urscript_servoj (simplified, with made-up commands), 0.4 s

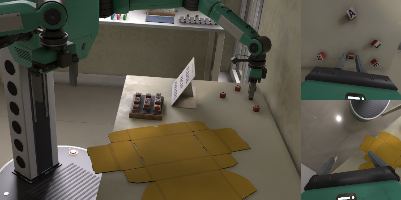R joints 127 69 -109 119 -71 98 -131, 459 -351 274, 0 0 -100, 0 100 0, 110. L joints 98 48 -122 64 107 -69 36, 702 486 30, 1 0 -100, -41 91 -1, 31. Torso joints 534. Base. Camera 1194 -988 754, -50 73 -47, 81 58 6
right: servoj([2.2204, 1.2014, -1.8964, 2.0781, -1.2349, 1.7082, -2.2791])
right: rq_move(0)
left: servoj([1.7132, 0.8368, -2.1236, 1.1143, 1.8654, -1.2036, 0.6222])
left: rq_move(184)
set_torso([0.534])
set_base([0.000, 0.000, 0.0000])

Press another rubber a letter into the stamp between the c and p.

left: servoj([1.7024, 0.8330, -2.1203, 1.1068, 1.8651, -1.1998, 0.6197])
left: rq_move(255)
set_base([0.000, 0.000, -0.0002])
